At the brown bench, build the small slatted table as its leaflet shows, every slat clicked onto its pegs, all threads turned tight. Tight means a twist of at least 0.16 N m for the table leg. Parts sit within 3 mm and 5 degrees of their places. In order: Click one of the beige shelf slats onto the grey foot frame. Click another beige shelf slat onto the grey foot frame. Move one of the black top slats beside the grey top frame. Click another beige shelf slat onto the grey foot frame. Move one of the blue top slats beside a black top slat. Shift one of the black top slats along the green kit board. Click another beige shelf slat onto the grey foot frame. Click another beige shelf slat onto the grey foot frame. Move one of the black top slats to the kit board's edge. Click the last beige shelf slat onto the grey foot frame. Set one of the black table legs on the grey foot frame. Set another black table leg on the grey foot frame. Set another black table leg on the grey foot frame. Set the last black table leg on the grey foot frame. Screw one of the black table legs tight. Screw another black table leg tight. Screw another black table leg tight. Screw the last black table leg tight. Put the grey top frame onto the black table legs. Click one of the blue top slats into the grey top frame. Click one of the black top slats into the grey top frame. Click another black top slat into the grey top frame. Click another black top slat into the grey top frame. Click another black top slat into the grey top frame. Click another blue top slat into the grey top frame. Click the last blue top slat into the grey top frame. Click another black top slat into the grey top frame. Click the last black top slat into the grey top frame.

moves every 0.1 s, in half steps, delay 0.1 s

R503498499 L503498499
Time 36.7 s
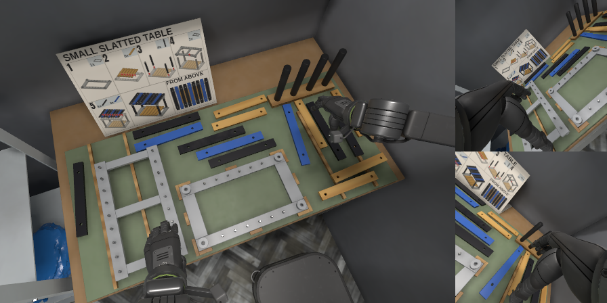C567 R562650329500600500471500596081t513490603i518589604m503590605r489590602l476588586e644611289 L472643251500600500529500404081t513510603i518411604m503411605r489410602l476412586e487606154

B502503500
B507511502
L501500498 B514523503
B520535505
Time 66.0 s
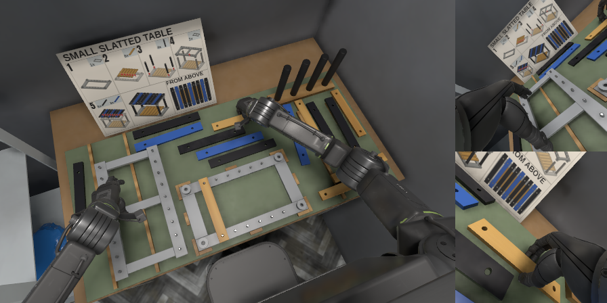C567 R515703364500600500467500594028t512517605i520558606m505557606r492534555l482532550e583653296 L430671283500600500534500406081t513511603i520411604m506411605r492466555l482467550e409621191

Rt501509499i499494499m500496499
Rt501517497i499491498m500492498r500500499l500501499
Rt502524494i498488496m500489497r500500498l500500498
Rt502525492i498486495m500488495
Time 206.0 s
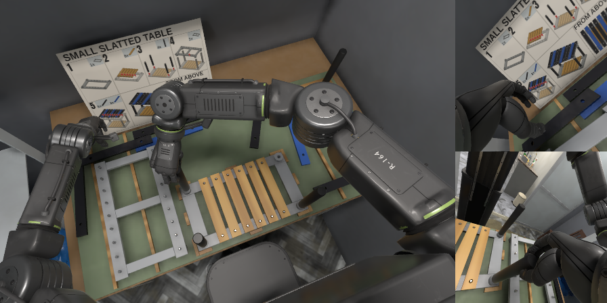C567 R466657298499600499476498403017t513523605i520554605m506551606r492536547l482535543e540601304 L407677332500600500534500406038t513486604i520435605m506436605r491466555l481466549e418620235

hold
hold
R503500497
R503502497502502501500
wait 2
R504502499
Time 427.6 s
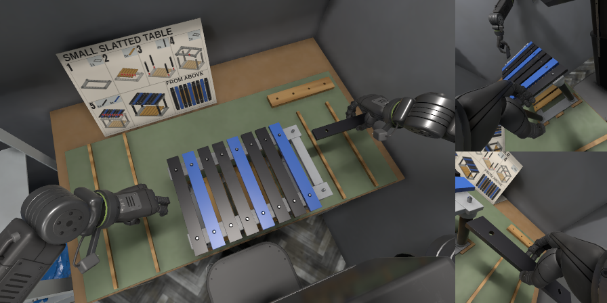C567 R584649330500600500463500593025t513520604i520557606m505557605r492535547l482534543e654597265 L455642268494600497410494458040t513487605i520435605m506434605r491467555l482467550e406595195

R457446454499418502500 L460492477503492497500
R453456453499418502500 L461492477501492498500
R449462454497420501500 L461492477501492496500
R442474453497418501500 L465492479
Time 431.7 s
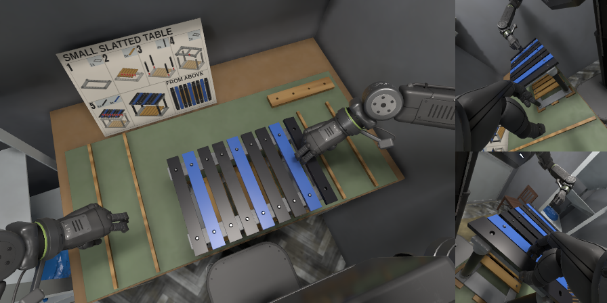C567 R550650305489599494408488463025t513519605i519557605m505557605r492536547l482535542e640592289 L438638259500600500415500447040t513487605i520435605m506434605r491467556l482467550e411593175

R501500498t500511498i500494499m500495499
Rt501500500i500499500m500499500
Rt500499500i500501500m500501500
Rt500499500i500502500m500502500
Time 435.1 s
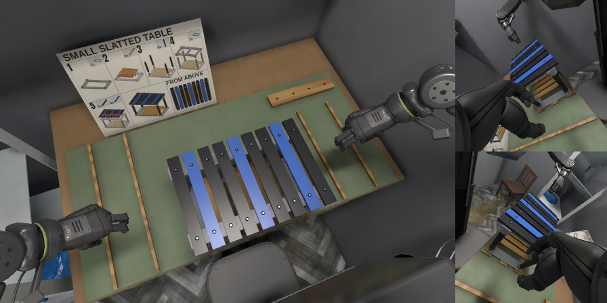C567 R577641311502600501402503479041t513513604i520566605m505566605r492533556l482533550e652595271 L439638259500600500415500447040t513487605i520435605m506434605r491467556l482467550e411593175

R574488514499512504500
R542492507499506502500
hold
hold
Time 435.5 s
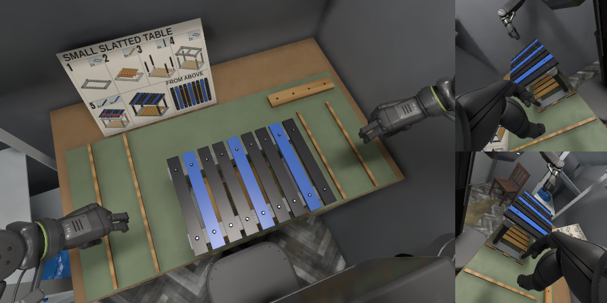C567 R589639314499600500401499485040t513513604i520566605m505566605r492533556l482533550e655598261 L438638259500600500415500447040t513487605i520435605m506434605r491467556l482467550e411593176

hold
R501500498
hold
hold
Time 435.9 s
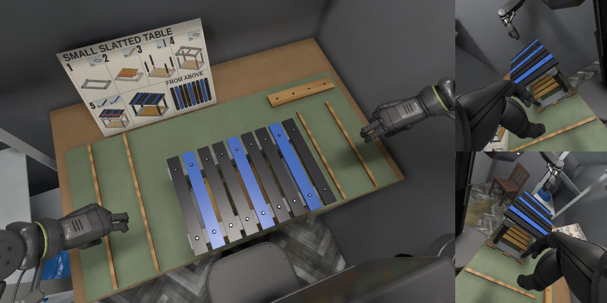C567 R589639314499600500401499485040t513513604i520566605m505566605r492533556l482533550e655599260 L438638259500600500415500447040t513487605i520435605m506434605r491467556l482467550e411593176

hold
hold
hold
hold
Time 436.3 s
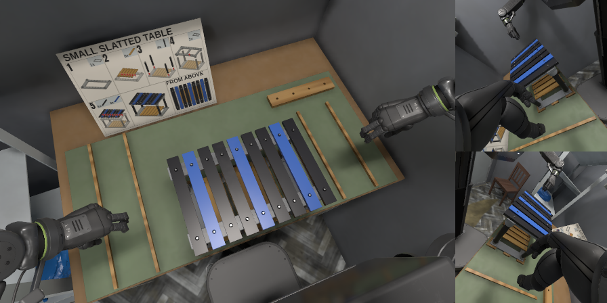C567 R589639314499600500401499485040t513513604i520566605m505566605r492533556l482533550e655599260 L438638259500600500415500447040t513487605i520435605m506434605r491467556l482467550e411593176

done
